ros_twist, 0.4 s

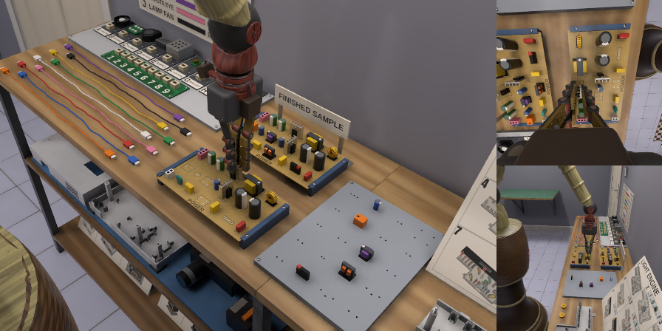R 601 -10 50, 0 0 -100, -99 11 0, 9. Camera 45 -475 668, 60 46 -65, 62 -78 1

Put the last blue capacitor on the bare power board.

twist: {linear: {x: 0.000, y: 0.000, z: 0.009}, angular: {x: 0.00, y: 0.00, z: 0.00}}
gripper: {position: 0.023}
